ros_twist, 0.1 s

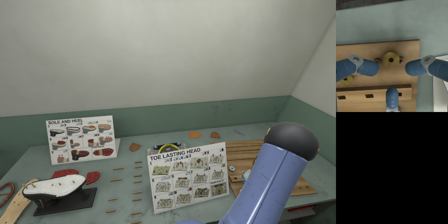R 322 -340 61, 0 0 -100, 62 78 0, 39, tips 0 -28 132, 24 14 132, -24 14 132. Base. Camera 28 136 807, 82 -14 -56, -16 -99 0

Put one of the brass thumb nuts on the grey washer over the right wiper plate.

twist: {linear: {x: 0.000, y: 0.006, z: -0.014}, angular: {x: 0.05, y: 0.02, z: 0.01}}
gripper: {position: 0.039}
thumb: {thumb_x: 0.000, thumb_y: 0.000, thumb_z: 0.000}
index: {index_x: 0.000, index_y: 0.000, index_z: 0.000}
middle: {middle_x: 0.000, middle_y: 0.000, middle_z: 0.000}
cmd_vel: {linear: {x: 0.000, y: 0.000}, angular: {z: 0.00}}
